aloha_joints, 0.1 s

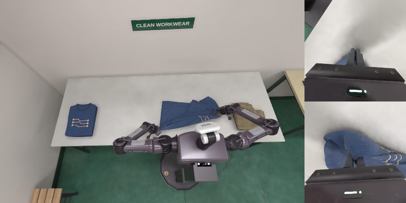R joints 93 73 -124 107 -40 -3 75, 450 -306 41, 24 24 -94, -70 71 1, 8. L joints 63 94 -104 135 -42 -22 71, 281 279 46, 18 -18 -97, 71 71 0, 4. Torso joints 762. Base. Camera -136 266 1554, 44 3 -90, -1 -100 -4
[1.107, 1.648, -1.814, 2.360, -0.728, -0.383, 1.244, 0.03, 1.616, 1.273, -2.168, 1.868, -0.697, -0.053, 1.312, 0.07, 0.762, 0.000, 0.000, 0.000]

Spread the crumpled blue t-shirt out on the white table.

[1.106, 1.648, -1.814, 2.360, -0.728, -0.384, 1.245, 0.01, 1.615, 1.273, -2.168, 1.871, -0.696, -0.059, 1.310, 0.05, 0.762, 0.000, 0.000, 0.000]
